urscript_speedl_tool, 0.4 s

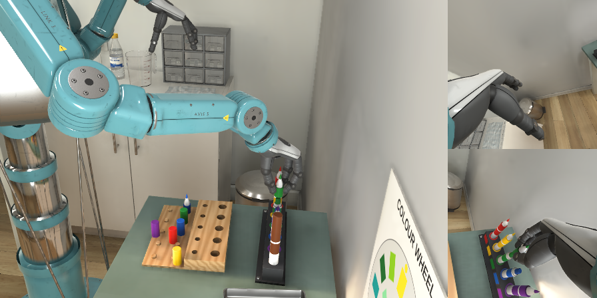R 125 490 791, -1 100 0, 89 1 46, 9, tips 15 36 123, 24 59 125, 6 61 125. L -134 290 1190, 0 100 0, -94 0 -33, 96, tips 15 12 123, 21 -106 124, 4 -106 125. Base. Camera 630, 1 45 89, 100 -2 0

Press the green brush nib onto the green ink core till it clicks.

speedl(in_tool([0.000, 0.001, 0.001, -0.02, 0.01, 0.00]), a=5) # right
rq_move(255) # right
set_thumb([-0.003, -0.016, 0.007]) # right
set_index([0.001, 0.007, 0.002]) # right
set_middle([0.000, 0.007, 0.005]) # right
speedl(in_tool([0.000, 0.000, 0.000, 0.00, 0.00, 0.00]), a=5) # left
rq_move(0) # left
set_thumb([0.000, 0.000, 0.000]) # left
set_index([0.000, 0.000, 0.000]) # left
set_middle([0.000, 0.000, 0.000]) # left
set_base([0.000, 0.000, 0.000])
